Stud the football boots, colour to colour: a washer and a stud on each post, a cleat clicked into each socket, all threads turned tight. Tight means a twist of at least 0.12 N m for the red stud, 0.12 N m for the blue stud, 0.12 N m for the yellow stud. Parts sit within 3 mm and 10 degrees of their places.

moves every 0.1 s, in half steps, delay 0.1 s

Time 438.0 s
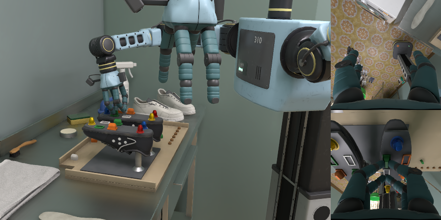C517 R461584530525597494523500597003t518492630i519511630m481504628r481494628e503523586 L508526373500600500477500597112t519566631i519434631m481434631r481566631e584479377

R503520501500498500500t500529480m500464468
R501524502t500528481
R501528502
R501528502t500529480i500458465
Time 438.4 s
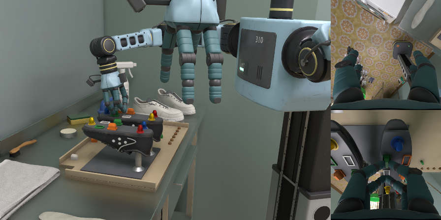C517 R461584530524597494523500597002t518493629i519511630m481504628r481495628e503523586 L509526372500600500477500597112t519566631i519434631m481434631r481566631e584479377

hold
hold
hold
R502516503t501524485i500462474m500469476r500531477
R502508503t501519490i500469482m500476484r500524484
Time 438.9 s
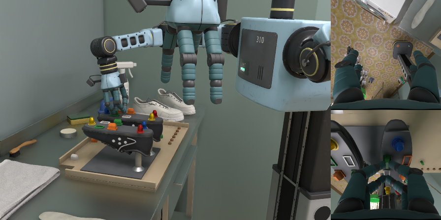C517 R461585530523597495523500597002t518494629i519512629m481504628r481495628e503523586 L509526372500600500477500597112t519566631i519434631m481434631r481566631e584479377

R499500503t500513494i500476489m500483490r500517491
R501496502t500509496i500483493m500489494r500511495
R501492502t500507498i500486495m500492497r500508497
R502490503t500506498i500488496m500495498r500506498
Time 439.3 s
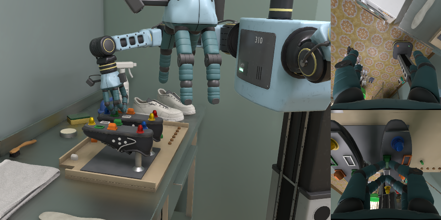C517 R461584530525597495522500597003t518493630i519512630m481505629r481494629e503523586 L508526372500600500477500597112t519566631i519434631m481434631r481566631e584479377

Rt500505498i500490496m500496498r500504498
R503492501t500504498i500492497m500498499r500502499
Rt500503499i500494499m500499500r500501500
Ri500496499m500501500r500499500
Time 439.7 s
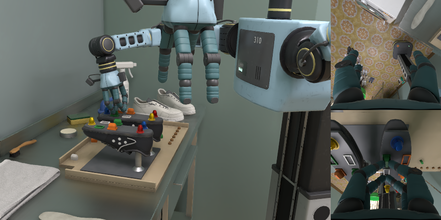C517 R461583530526596494522500597004t518492630i519512631m481506629r481493629e503523586 L508526373500600500477500597112t519566631i519434631m481434631r481566631e584479377

Rt500502499i500497499m500501500r500499500
Rt500501500m500502501r500498501
Ri500499499m500501500r500499500
Rt500500501i500499500m500499500r500501500
Rt500498500i500502500m500501500r500499500
Rt500496500i500504500m500504500r500496500
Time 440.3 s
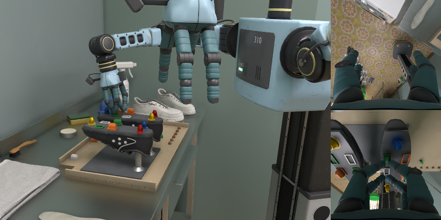C517 R461583530525597494522500597005t518492631i519513631m481507630r481491630e503523586 L508526373500600500477500597112t519566631i519434631m481434631r481566631e584479376

R504490502t500492500i500506500m500507501r500494501
R505474504i500503500m500507501r500494501
R518460519500496500500m500505501
R536450543499490498500m500504501r500497501
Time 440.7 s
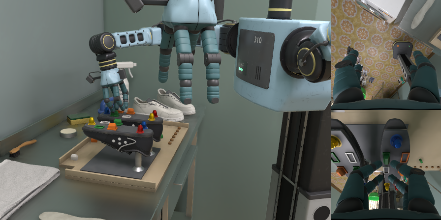C517 R462580531525597494522500598017t518484631i519517631m481514631r481485631e504522587 L508526372500600500477500597112t519566631i519434631m481434631r481566631e584479377

R557458570499482496500
R575478592500474493500
R581504602500468490500m500501500r500499500
R582526604499464488500
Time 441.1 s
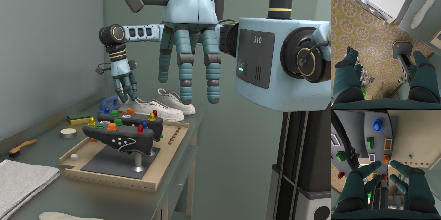C517 R472575544528596497509500600017t518484631i519517631m481517631r481484631e513521597 L508526373500600500477500597112t519566631i519434631m481434631r481566631e584479376

R580544600499464488500
R578558597502462489500
R573570590502462489500
R572582584502462489500
